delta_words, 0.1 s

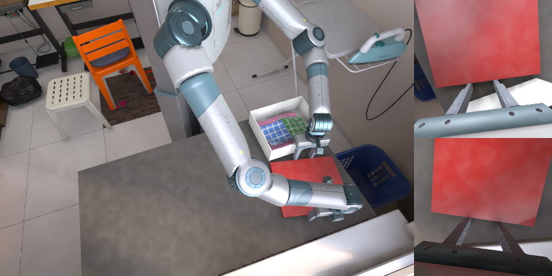R 387 1032 258, 0 100 3, 100 0 9, 71. L 376 1034 528, 1 100 -3, -100 0 -9, 61. Base. Camera 1048, -6 85 53, 100 7 0

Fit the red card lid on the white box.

R right 1 up 2 away 6 tipaway 1 L left 1 up 4 near 5 tipnear 1 B500500500
